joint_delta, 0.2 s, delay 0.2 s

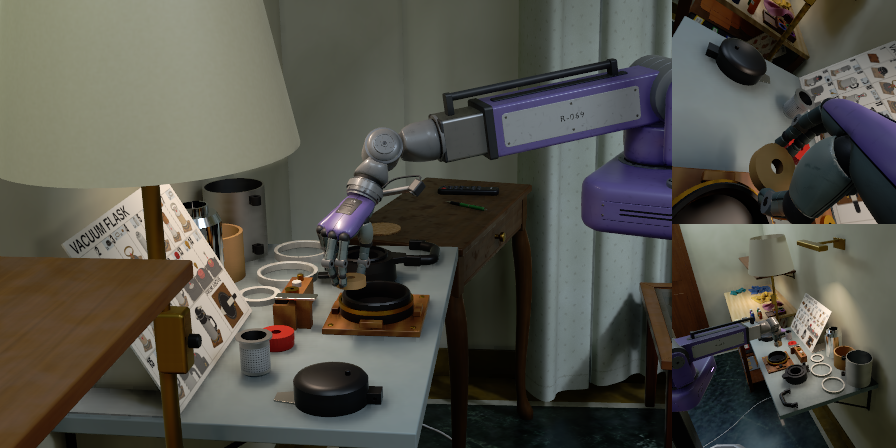R joints -42 83 58 31 -54 -53, 450 483 103, 2 6 -100, 13 99 6, 44, tips 15 15 122, 24 75 123, 6 74 123, -8 28 65, -17 30 56. Torso joints 706. Base. Camera -424 1931 694, 50 -82 -28, -86 -52 -4

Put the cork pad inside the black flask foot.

R568475465560439350485t500513497i499494499m500493498r500500498l500500502
